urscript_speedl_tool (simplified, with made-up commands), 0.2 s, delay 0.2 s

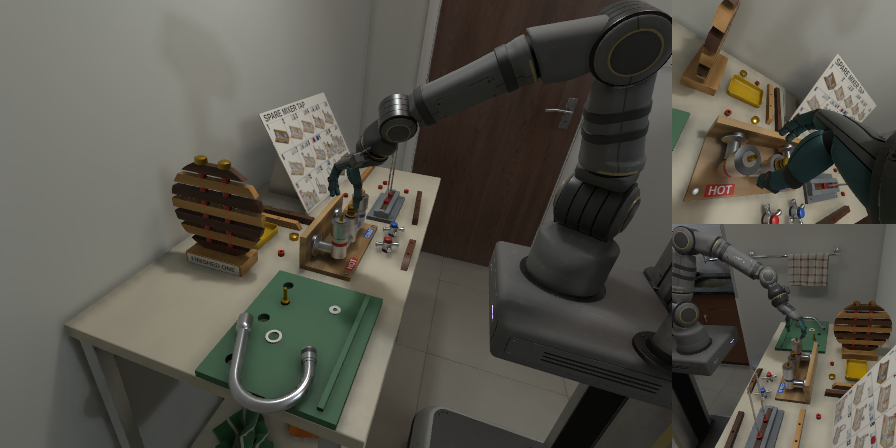R 41 328 704, 1 100 0, -61 0 79, 58, tips 13 4 104, 20 74 105, 5 75 105. Base. Camera 493, 3 49 87, 100 -6 0

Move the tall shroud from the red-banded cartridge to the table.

speedl(in_tool([0.000, 0.000, 0.015, 0.01, 0.00, 0.01]), a=5)
rq_move(70)
set_thumb([0.000, 0.000, 0.000])
set_index([0.000, 0.000, 0.000])
set_middle([0.000, 0.000, 0.000])
set_base([0.000, 0.000, 0.00])
